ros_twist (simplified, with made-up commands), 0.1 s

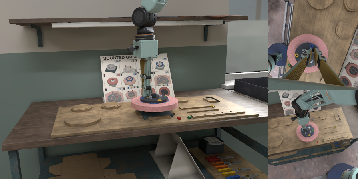R 604 424 119, 0 0 -100, 100 7 0, 10. Base. Camera -510 732 381, 95 -21 -21, -23 -97 -3

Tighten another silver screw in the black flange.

twist: {linear: {x: 0.011, y: -0.004, z: 0.000}, angular: {x: 0.00, y: 0.02, z: -1.55}}
gripper: {position: 0.000}
cmd_vel: {linear: {x: 0.000, y: 0.000}, angular: {z: 0.00}}
